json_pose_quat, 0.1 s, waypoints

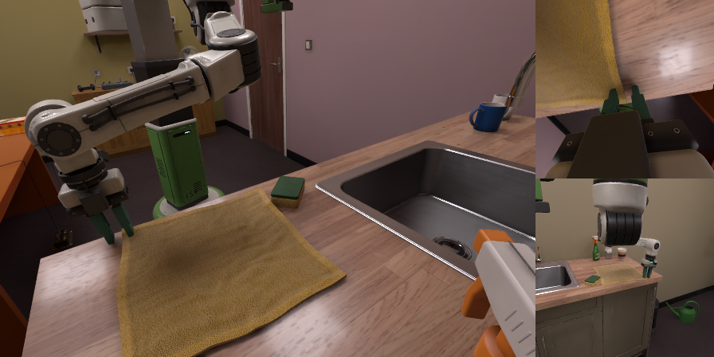R 573 -476 925, 4 11 -99, -35 -93 -12, 26. Camera 1087 -566 1251, -62 63 -46, 73 69 -5
{"arm": {"position": [0.573, -0.476, 0.925], "rotation": [0.057, -0.983, 0.177, -0.010], "gripper": 0.026}}

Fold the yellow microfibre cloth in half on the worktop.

{"arm": {"position": [0.575, -0.472, 0.923], "rotation": [0.060, -0.982, 0.177, -0.012], "gripper": 0.009}}
